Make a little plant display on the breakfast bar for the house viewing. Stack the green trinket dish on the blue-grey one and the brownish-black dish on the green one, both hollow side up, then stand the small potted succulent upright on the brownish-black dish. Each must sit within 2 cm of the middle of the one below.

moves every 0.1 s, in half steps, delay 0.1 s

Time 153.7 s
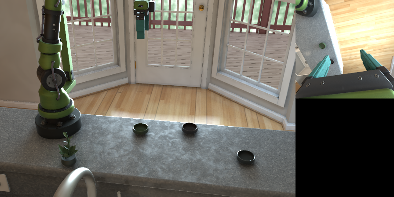C530 R494601552500600500515500599094e426548515

hold
R500514488500494504500
R498538471502486513500
R498562452501476522500
R497580438502466529500
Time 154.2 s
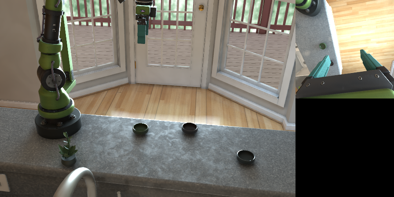C530 R494609547491600500505500600094e428549515

R496590428498460536500
R494592423496456539500
R495592421490452541500
R496590419487450541500
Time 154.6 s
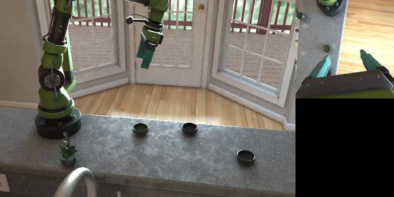C530 R493626532468595493478500597094e437551516

R497590417483450541500
R498590416480450539500
R501586419478452534500
R503582423477456528500
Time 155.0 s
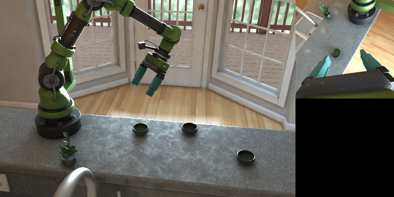C530 R493648512448577462440500580094e458562520

R503574432478464522500
R502564445484472516500
R500548465489480510500
R498534480493488505500
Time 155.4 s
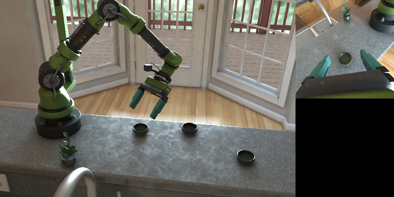C530 R493661501449564443425499566094e466569523

R499520490495494501500
hold
hold
R498502499500500500500
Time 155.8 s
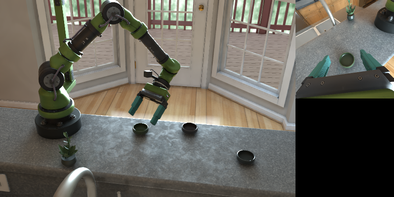C530 R493664499450562439422500563094e469572524

R494518494
R490534489
R490538489
R493534492500500500460
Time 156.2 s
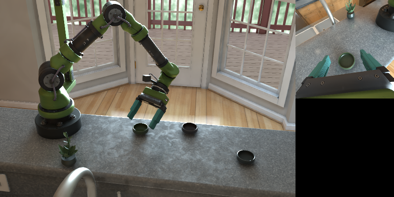C530 R491669498450561439422500563094e470574524

R495526493500498500460
R496516495500500500460
R498508499
hold
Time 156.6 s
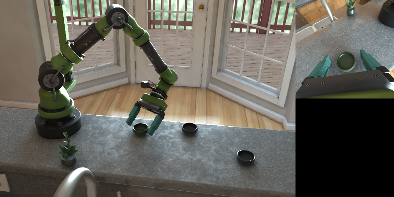C530 R490674496450561439422500563090e472576524

R502500501500500500460
R500500500500500500460
R500500500500500500490
R500500500500500500490
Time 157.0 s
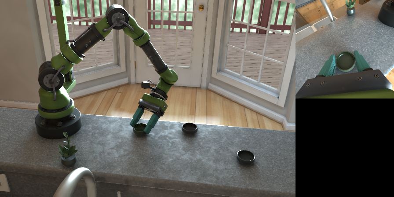C530 R490674496450561439422500563058e473577524

R500500500500500500490
hold
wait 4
R501470498500496500500
R510444494501490498500
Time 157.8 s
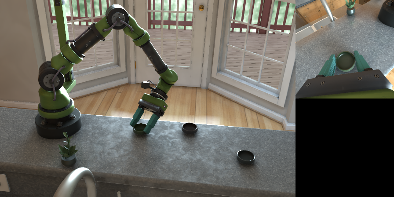C530 R490674496450561438422500563057e473577524

R543440479501474498500
R577452459499458502500
R602470448499446502500
R616488445500438500500
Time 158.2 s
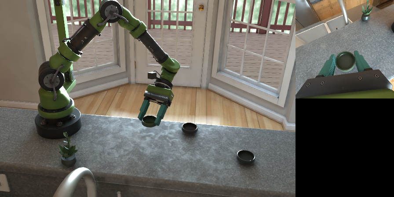C530 R502662490466562429410500543057e467571523

R618496444500434500500
R617498446501432498500
R617500450499432497500
R616500452499432497500
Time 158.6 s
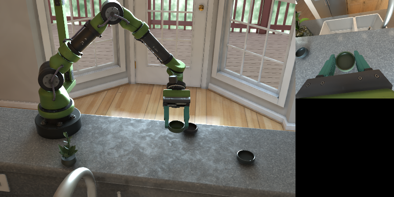C530 R530661477507562422400500491057e469572519

R613500453500436500500
R607500456500442500500
R592502466501454498500
R573504473501466498500
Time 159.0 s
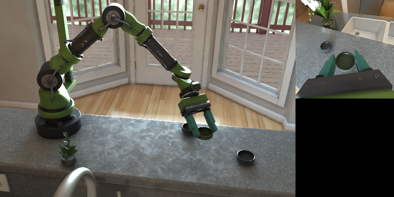C530 R550660469536561430411500454057e471573514

R551506481501476498500
R533506487500484500500
R516504493
R505502499
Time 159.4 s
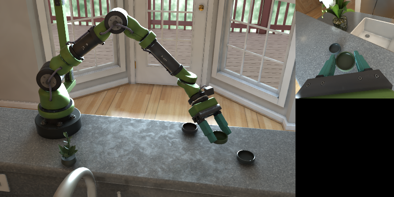C530 R560661465546561436419500441057e474576509

hold
hold
R521500492
R543502481
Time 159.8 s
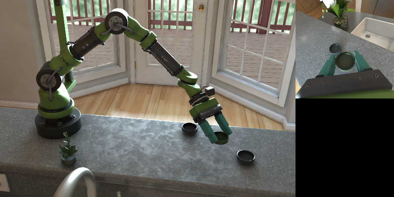C530 R561661464546561436419500441057e474576509

R555504474
R557506473501500498500
R554508476
R547510479
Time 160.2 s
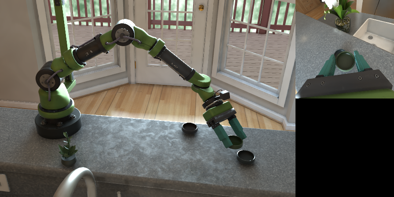C530 R572663459546562436419500441057e480584505

R538514483
R529518487
R519522491
R512524495
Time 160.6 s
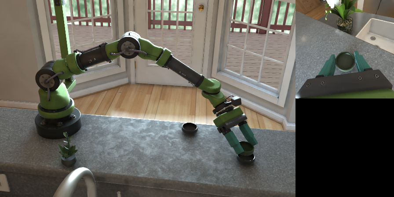C530 R580666455546562436419500441057e484594501

R508520498
R504512500500500500536
R500506500
R500504500
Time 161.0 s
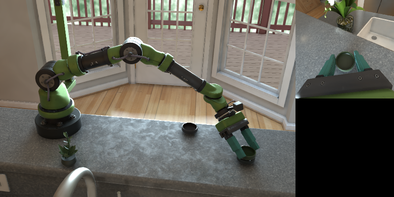C530 R581670455546562436419500441057e486598501

hold
hold
hold
hold
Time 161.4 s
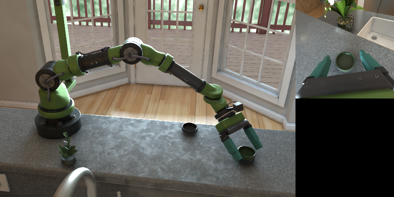C530 R581670455546562436419500441094e486598501

hold
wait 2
R492470509
R482444522
R459444546
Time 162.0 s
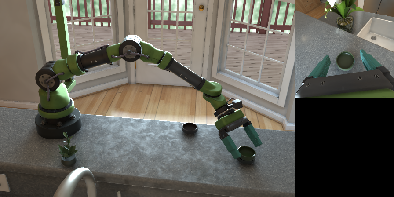C530 R580666456547562436419501441093e485596501

R436464567
R422480582e455426545
R415494587
R412502587
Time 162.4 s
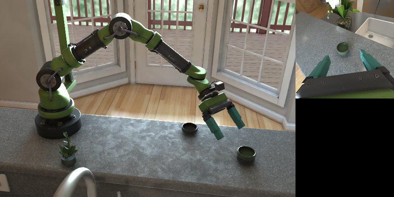C530 R566659471547562437419501441093e477580509

R413506586
R416506585
R420506581
R432510569
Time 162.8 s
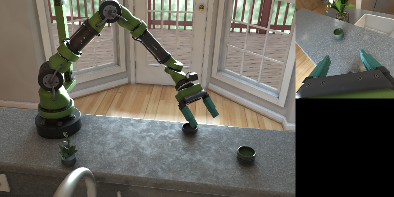C530 R548659490547562437419501441093e467570519

R445514554
R467520532
R485522514
R493516505
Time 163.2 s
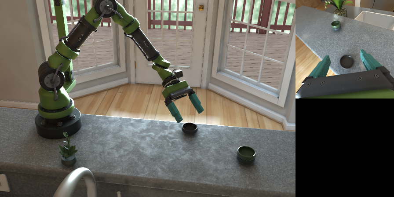C530 R538663499547562437419501441093e463568526

hold
hold
hold
R506518494
R511536490
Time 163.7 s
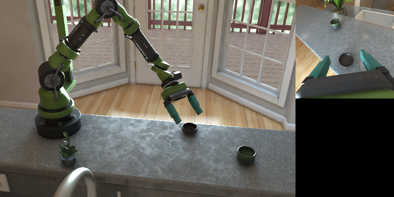C530 R538664500547562437419501441093e463568526

R510540487499500502500
R508534491499500502460
R504526493500500500460
R502518497500500500460
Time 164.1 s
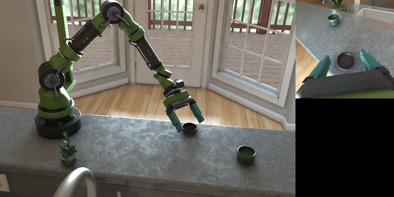C530 R540672498546562436419500441093e468573527

hold
R500502500500500500460
R500500500501500498460
R500500500500500500460
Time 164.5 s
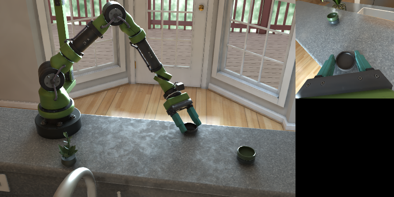C530 R540674497546562436419500441061e470574527

R500500500500500500490
R500500500500500500490
R500500500500500500490
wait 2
R501472498
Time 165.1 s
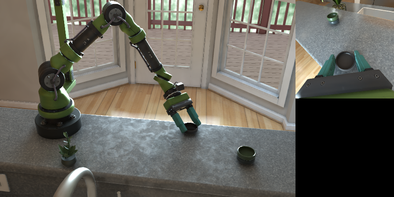C530 R540674497546562436419500441060e470574527

R506444494500498500500
R526436476
R549442457
R570458439
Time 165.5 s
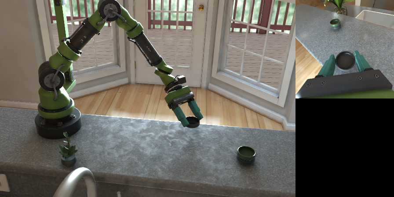C530 R542665495547562437419500441060e466570524

R580474431
R581484429
R576486433
R564492442
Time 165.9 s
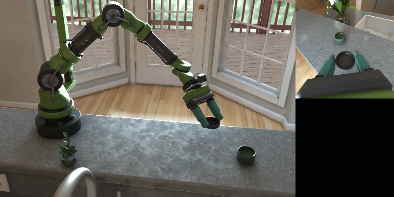C530 R558658481546562436419500441060e471573516

R551498456
R538502471
R524502482
R511502490
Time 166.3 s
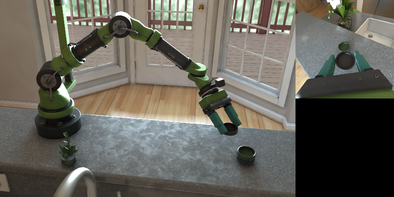C530 R570657471546562436419500441060e477580510

hold
hold
R500500500
R502500497
R514502480
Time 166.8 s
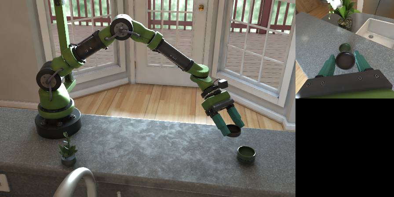C530 R571657469547562437419500441060e478581510

R526504464
R533506455
R533510455
R529516459
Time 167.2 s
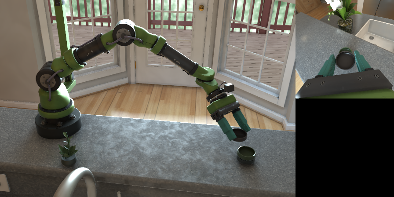C530 R576658463546562436419500441060e481586506

R523520469
R516524481
R509524489
R503520495
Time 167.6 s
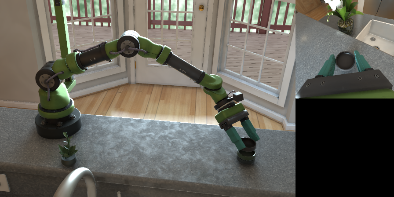C530 R581663456546562437419500441060e485595501

R501514498500502500534
R500508500
hold
hold
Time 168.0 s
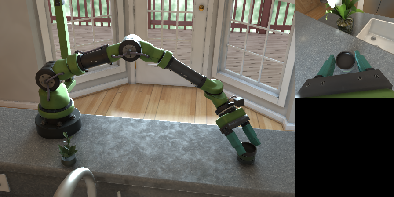C530 R581666455546562436419500441077e485596501

hold
hold
hold
hold
R492474507
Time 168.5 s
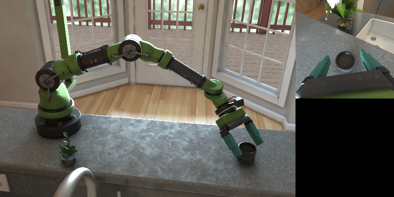C530 R581666455546562436419500441094e485596501

R479450513499504497500
R445448514498516496500e471436522
R407466513495528497500e465434533
R386482510492536498500
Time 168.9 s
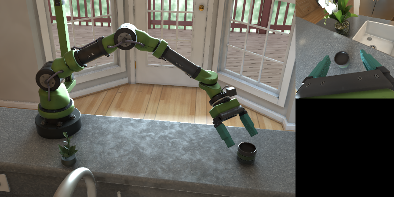C530 R572657458542560432415501448094e481587504

R379496506492540498500
R374504505492544498500
R372506504492546498500
R371506506491548499500
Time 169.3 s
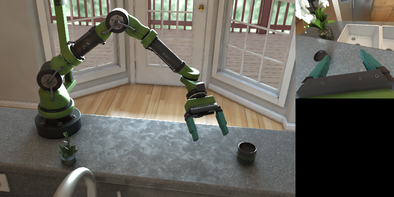C530 R546656459521555419403501475094e474577513

R370508505490550501500
R370508508490550501500
R370506508490550501500
R369506509491550504500
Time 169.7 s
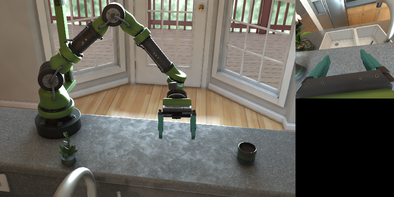C530 R519658461492549413400501510094e471573519

R370508512491552504500
R370508512491550504500
R372508513493548505500
R372508513493548505500
